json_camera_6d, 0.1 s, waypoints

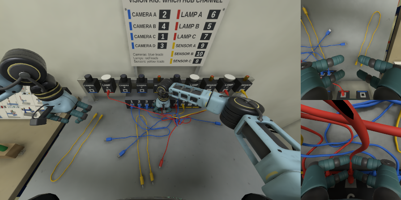R 75 78 676, 0 66 75, -100 1 0, 0, tips 19 -8 108, 19 7 108, -19 11 108, -19 -12 108. L -287 76 392, 0 69 72, -100 0 0, 25, tips 19 21 109, 19 -21 109, -19 -21 109, -19 21 109. Base. Head 0 47. Camera 574, 0 -68 -73
{"right": {"position": [0.075, 0.078, 0.676], "rotation": [0.007, 0.753, -0.658, -1.000, 0.007, -0.002], "gripper": 0.000, "thumb": [0.019, -0.008, 0.108], "index": [0.019, 0.007, 0.108], "middle": [-0.019, 0.011, 0.108], "ring": [-0.019, -0.012, 0.108]}, "left": {"position": [-0.287, 0.076, 0.392], "rotation": [-0.002, 0.725, -0.689, -1.000, -0.001, 0.002], "gripper": 0.025, "thumb": [0.019, 0.021, 0.109], "index": [0.019, -0.021, 0.109], "middle": [-0.019, -0.021, 0.109], "ring": [-0.019, 0.021, 0.109]}, "base": [0.000, 0.000, 0.000], "head": [0.000, 0.815]}

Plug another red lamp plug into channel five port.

{"right": {"position": [0.075, 0.069, 0.683], "rotation": [0.006, 0.749, -0.663, -1.000, 0.006, -0.002], "gripper": 0.000, "thumb": [0.019, 0.004, 0.098], "index": [0.019, -0.010, 0.092], "middle": [-0.019, -0.007, 0.092], "ring": [-0.019, 0.006, 0.093]}, "left": {"position": [-0.286, 0.076, 0.392], "rotation": [-0.003, 0.724, -0.690, -1.000, -0.002, 0.002], "gripper": 0.025, "thumb": [0.019, 0.021, 0.109], "index": [0.019, -0.021, 0.109], "middle": [-0.019, -0.021, 0.109], "ring": [-0.019, 0.020, 0.109]}, "base": [0.000, 0.000, 0.000], "head": [0.005, 0.814]}
